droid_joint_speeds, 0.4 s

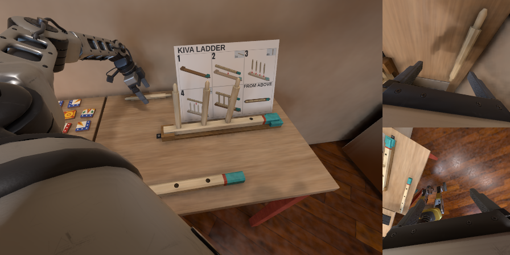R joints -11 138 38 89 -41 106 -153, 358 -298 526, 0 0 -100, 0 -100 0, 110. L joints 80 71 -117 47 -43 57 -84, 428 595 66, 26 -23 -94, 67 74 1, 109. Torso joints 465. Base. Head 40 50. Camera 99 50 534, 49 41 -77, 64 -77 0

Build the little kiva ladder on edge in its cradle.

[0.00, 0.00, 0.00, 0.00, 0.00, 0.00, 0.00, 0.00, -0.16, -0.09, 0.04, -0.12, 0.12, -0.04, -0.09, 0.01, 0.000, 0.000, 0.000, 0.000, 0.00, 0.00]
